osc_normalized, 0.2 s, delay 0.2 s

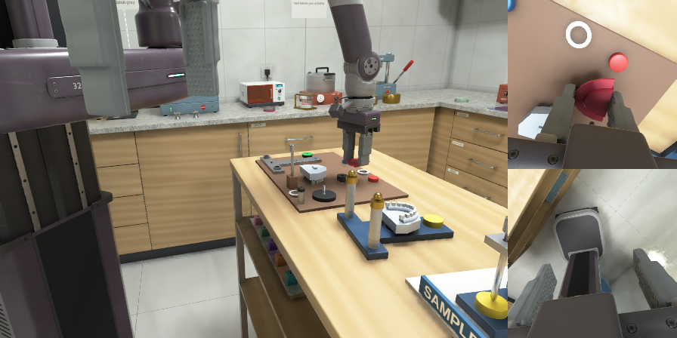R 316 -151 1165, 0 0 -100, 0 -100 0, 94. L 362 481 930, 1 1 -100, 81 -59 0, 41. Base. Camera 489 -351 1187, -42 85 -33, 90 44 -3

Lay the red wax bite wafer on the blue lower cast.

[0.000, 0.000, 0.000, 0.000, 0.000, 0.000, -1.00, 0.052, -0.103, 0.010, 0.002, 0.002, -0.224, 0.23, 0.000, 0.000, 0.000]
